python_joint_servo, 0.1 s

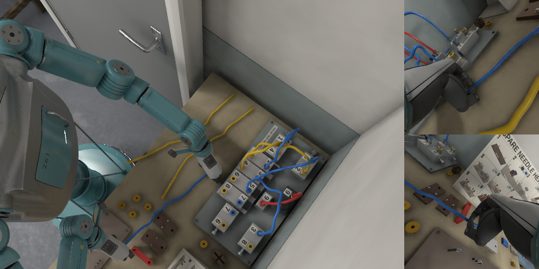R joints 53 59 -100 142 11 -104 127, 293 -268 77, 0 0 -100, 77 -64 0, 0, tips 17 38 107, 19 54 109, 6 45 63. L joints 54 -1 -60 41 55 -41 -21, 568 -22 -5, 0 0 -100, -63 77 0, 0, tips 18 -36 105, 19 -54 107, 6 -44 63. Torso joints 362. Base. Camera 554 -261 1406, -1 26 -97, 100 -1 -1
right.servo_j([0.921, 1.032, -1.744, 2.479, 0.186, -1.820, 2.224])
right.gripper.move(0.000)
right.move_thumb(0.017, 0.038, 0.107)
right.move_index(0.019, 0.054, 0.109)
right.move_middle(0.006, 0.045, 0.063)
left.servo_j([0.948, -0.014, -1.047, 0.716, 0.968, -0.712, -0.373])
left.gripper.move(0.000)
left.move_thumb(0.018, -0.036, 0.105)
left.move_index(0.019, -0.054, 0.107)
left.move_middle(0.006, -0.044, 0.063)
torso.move(0.362)
base.move(0.000, 0.000, 0.000)

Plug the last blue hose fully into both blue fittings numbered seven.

right.servo_j([0.922, 1.032, -1.743, 2.478, 0.188, -1.818, 2.224])
right.move_thumb(0.023, 0.066, 0.083)
right.move_index(0.026, 0.027, 0.084)
left.servo_j([0.947, -0.018, -1.047, 0.704, 0.969, -0.707, -0.379])
left.move_thumb(0.019, -0.046, 0.101)
left.move_index(0.020, -0.046, 0.102)
